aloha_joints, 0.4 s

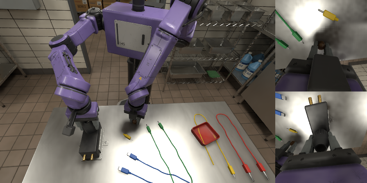R joints 83 5 105 58 -62 -121 -112, 591 -4 109, 0 0 -100, 41 -91 0, 46. L joints 138 -1 17 111 -14 -35 42, 452 141 18, 0 0 -100, 0 -100 0, 25. Torso joints 751. Base. Camera 778 238 595, -65 -19 -73, -33 94 5
[2.406, -0.013, 0.296, 1.936, -0.236, -0.605, 0.730, 0.26, 1.442, 0.093, 1.834, 1.019, -1.086, -2.117, -1.948, 0.49, 0.751, 0.000, 0.000, 0.000]

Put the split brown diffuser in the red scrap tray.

[2.427, -0.004, 0.301, 1.942, -0.227, -0.625, 0.732, 0.00, 1.514, 0.099, 1.703, 1.003, -1.007, -2.029, -1.166, 0.39, 0.751, 0.000, 0.000, 0.001]
